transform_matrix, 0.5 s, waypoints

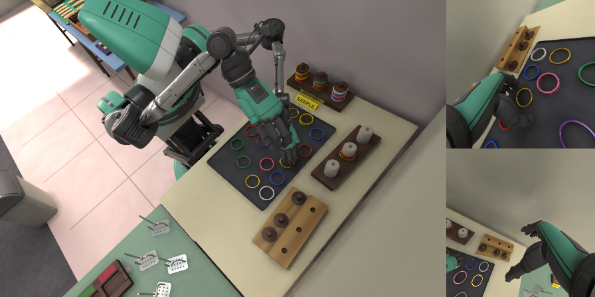R 587 -18 471, 0 0 -100, 99 -17 0, 96, tips 15 -12 123, 21 106 124, 4 106 125, -13 107 122, -28 104 102. L 522 129 51, -1 0 -100, -78 62 1, 69, tips 15 -5 124, 21 -89 125, 4 -90 126, -13 -89 121, -27 -89 109. Base. Camera 816 -288 985, -46 26 -85, 73 66 -20
right matrix: 0.172 0.985 0.002 0.587 0.985 -0.172 0.000 -0.018 0.000 0.002 -1.000 0.471; gripper: 0.096; thumb: 0.015 -0.012 0.123; index: 0.021 0.106 0.124; middle: 0.004 0.106 0.125; ring: -0.013 0.107 0.122; little: -0.028 0.104 0.102
left matrix: -0.623 -0.782 -0.007 0.522 -0.782 0.623 -0.001 0.129 0.005 0.005 -1.000 0.051; gripper: 0.069; thumb: 0.015 -0.005 0.124; index: 0.021 -0.089 0.125; middle: 0.004 -0.090 0.126; ring: -0.013 -0.089 0.121; little: -0.027 -0.089 0.109
base: 0.000 0.000 0.000

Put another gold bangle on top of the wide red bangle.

right matrix: 0.172 0.985 0.003 0.586 0.985 -0.172 0.000 -0.018 0.000 0.003 -1.000 0.472
left matrix: -0.622 -0.783 -0.003 0.523 -0.783 0.622 -0.001 0.129 0.003 0.002 -1.000 0.042; gripper: 0.070; little: -0.028 -0.091 0.109
